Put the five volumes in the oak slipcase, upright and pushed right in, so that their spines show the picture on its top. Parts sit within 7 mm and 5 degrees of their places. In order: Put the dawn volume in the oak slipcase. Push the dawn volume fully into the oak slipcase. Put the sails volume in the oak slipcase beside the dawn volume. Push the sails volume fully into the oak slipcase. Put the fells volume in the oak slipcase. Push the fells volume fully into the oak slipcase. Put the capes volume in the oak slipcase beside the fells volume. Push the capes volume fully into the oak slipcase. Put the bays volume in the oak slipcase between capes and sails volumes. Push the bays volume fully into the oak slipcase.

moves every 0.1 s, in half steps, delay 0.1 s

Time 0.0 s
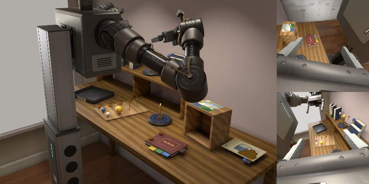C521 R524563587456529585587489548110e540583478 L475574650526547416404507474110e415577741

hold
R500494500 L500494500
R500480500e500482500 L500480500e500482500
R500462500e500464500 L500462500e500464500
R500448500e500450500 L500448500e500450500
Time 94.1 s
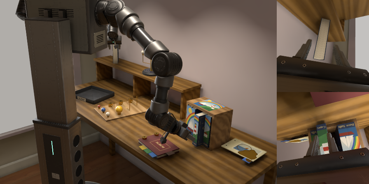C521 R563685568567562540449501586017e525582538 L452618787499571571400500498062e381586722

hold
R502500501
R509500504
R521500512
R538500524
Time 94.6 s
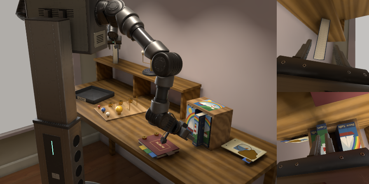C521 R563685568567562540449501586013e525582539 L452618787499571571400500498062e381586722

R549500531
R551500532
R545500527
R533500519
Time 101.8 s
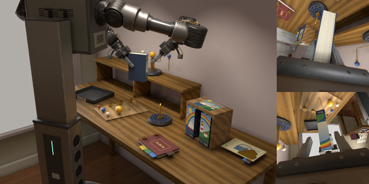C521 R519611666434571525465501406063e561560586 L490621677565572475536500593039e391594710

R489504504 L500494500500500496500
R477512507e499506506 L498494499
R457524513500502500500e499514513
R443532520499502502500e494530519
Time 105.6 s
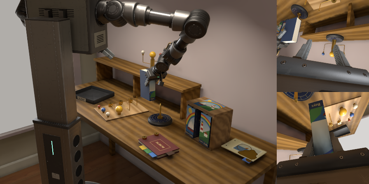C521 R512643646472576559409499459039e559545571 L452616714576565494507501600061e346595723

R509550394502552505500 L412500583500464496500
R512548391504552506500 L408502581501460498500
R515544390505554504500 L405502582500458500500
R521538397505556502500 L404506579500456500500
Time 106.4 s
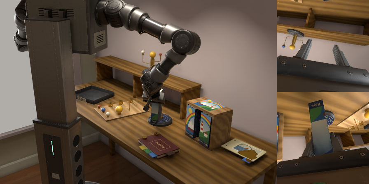C521 R521659607520572566405496532039e545561549 L416618746568564537452501588061e310592715

R547510431506558492500e450538455 L396512573501448503500
R547508431506558492500 L410510562501454503500
R547506431506558492500 L431508545500466500500
R547506431505558494500 L460504526500480500500
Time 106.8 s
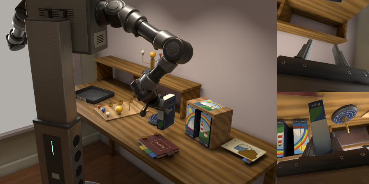C521 R531662594547569555425499566039e536568541 L397620759551564557426500567058e300590709

R547508431506558492500e436524453 L482504511
R548510434506554492500e433516450
R551514436505546494500e449510463
R548516447504532495500
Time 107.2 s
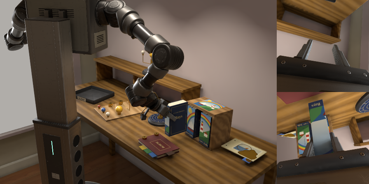C521 R540664580567566535455499589039e525572533 L394621762548565559422500563058e298590708

R542518462502516496500
R529512480502506496500
R515504491
hold
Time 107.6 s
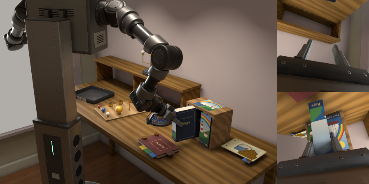C521 R548668573571565528465499594039e523573532 L394621762548565559422500563058e298590708

hold
hold
hold
R497494501
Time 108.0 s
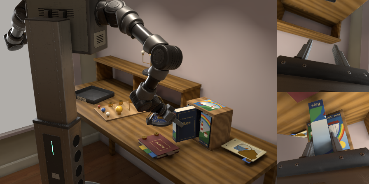C521 R548668573571564528465499594039e523573532 L394621762548564559422500563058e298590708

R497492501 L499502502
hold
hold
hold
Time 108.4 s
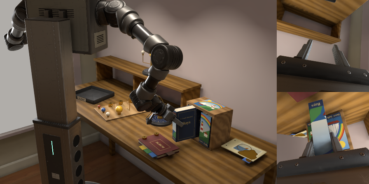C521 R548667573571565528465499594039e523572532 L394621762548565559422500563058e298590708

hold
R507508503500500496500
R515520507499500493500
R513530506
R505532502
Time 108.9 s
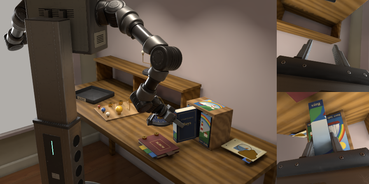C521 R549669574572564527465500594039e523574532 L394621762548565559422500563058e298590708

R498520499
R498504499
hold
hold
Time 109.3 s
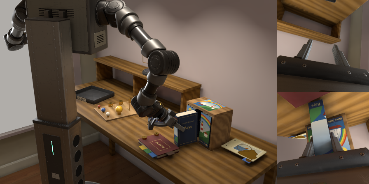C521 R550674574573563527465500594039e521578533 L394621762548565559422500563058e298590708

hold
R500496500502498496500
R500498500
R502500501
R505498504
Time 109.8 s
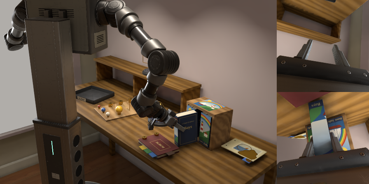C521 R550674574573563528464500593039e520578532 L394621762548565559422500563058e298590708

R508496506
R509494509
R507494508
R503494508
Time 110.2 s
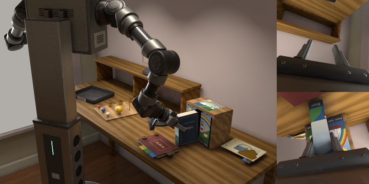C521 R552675575573563528464500593039e521578533 L394621762548565559422500563058e298590708

R499496506502498496500
R501496503502494496500
R505496498501490498500
R508496497501486498500
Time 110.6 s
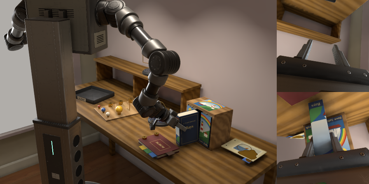C521 R553675576573562529463500593039e522578533 L394621762548565559422500563058e298590708

R510498498501486498500
R508498497501488498500
R510496498501488498500
R508496497501488498500
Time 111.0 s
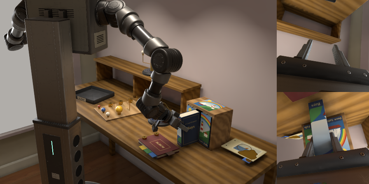C521 R554675575570563535455500589039e524576534 L394621762548565559422500563058e298590708

R510498498501490498500
R507498499501492498500
R506498501
hold
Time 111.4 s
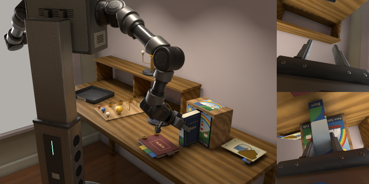C521 R557675575567563540449500586039e526574535 L394621762548565559422500563058e298590708

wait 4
R500498500
hold
hold
R509496504500500500500
R520494509498500504500
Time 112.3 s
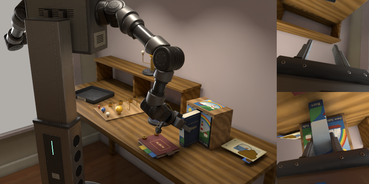C521 R557675575567562540448500586039e526575535 L394621762548564559422500563058e298590708

R536492518496500505500
R544492524495500506500
R548494529
R545496527498500504500
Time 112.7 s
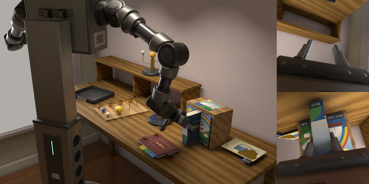C521 R562674578565566539448500586039e532571538 L394621762548564559422500563058e298590708

R531498519e523492522
R517498510
R508500506
R505500504501500498512
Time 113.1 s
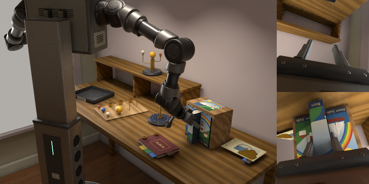C521 R569674582563568538449500586039e538568543 L394621762548565559422500563058e298590708

hold
R502500501
hold
hold
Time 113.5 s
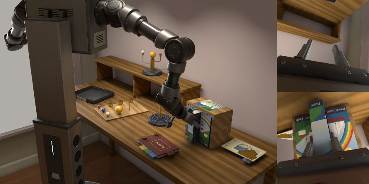C521 R570674582563568538449500586044e538568543 L394621762548564559422500563058e298590708

hold
R495502498
R478506486
R457510474
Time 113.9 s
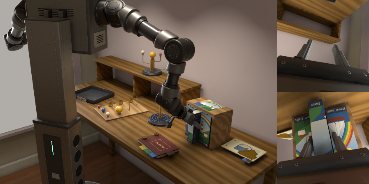C521 R569674582564567538448500586051e538568543 L394621762548564559422500563058e298590708

R443514465
R444518468
R458540485
R476560504
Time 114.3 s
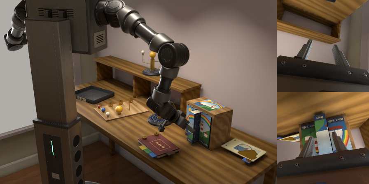C521 R559677576564567538448500586051e531572538 L394621762548564559422500563058e298590708

R492550512
R498522505
hold
R498500499500500500467
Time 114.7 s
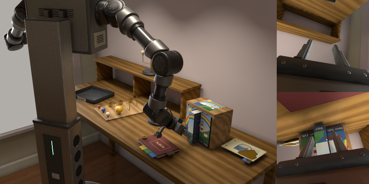C521 R557685577564567538449500586051e525580537 L394621762548565559422500563058e298590708

hold
hold
hold
hold
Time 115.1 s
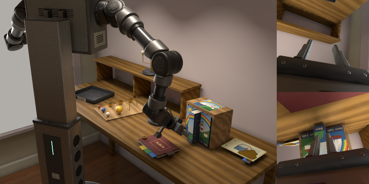C521 R557685577564567538449500586018e525580537 L394621762548564559422500563058e298590708

hold
R502498501
R510498507
R525500513
R541502525
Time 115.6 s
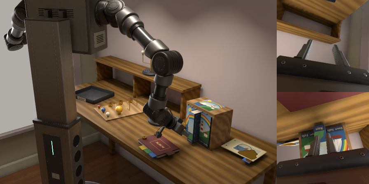C521 R558685578564567538448500586018e526580538 L394621762548564559422500563058e298590708

R550502530
R551500532
R543500526
R528500520
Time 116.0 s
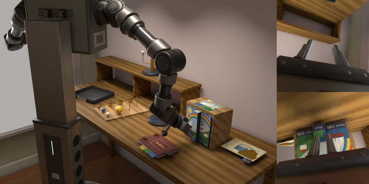C521 R566686582564567538449500586018e529579541 L394621762548564559422500563058e298590708

R520500514
hold
R506498505
hold
